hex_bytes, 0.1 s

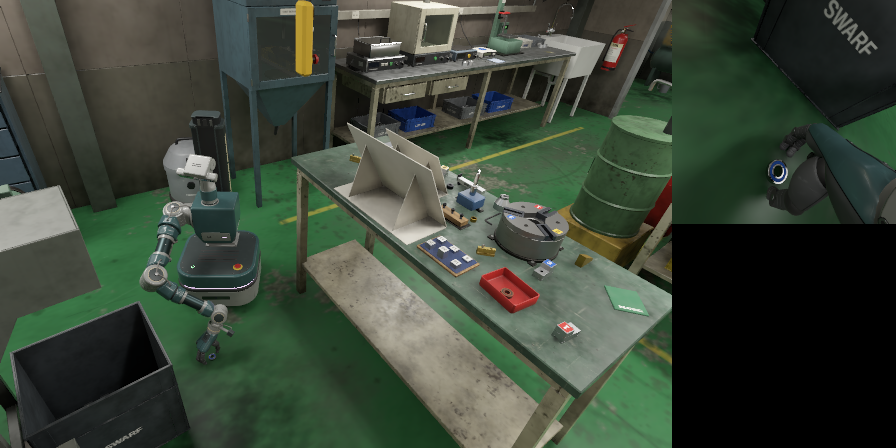R -483 1600 1161, 7 99 9, -66 12 -74, 54, tips 15 14 124, 24 85 125, 6 82 125, -10 41 65, -21 39 59. Base. Camera 1618, 3 58 82, 100 -6 0

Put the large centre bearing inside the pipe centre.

8018078037B28007FB6A08008008008007EE809800800800800800800800800800800800800
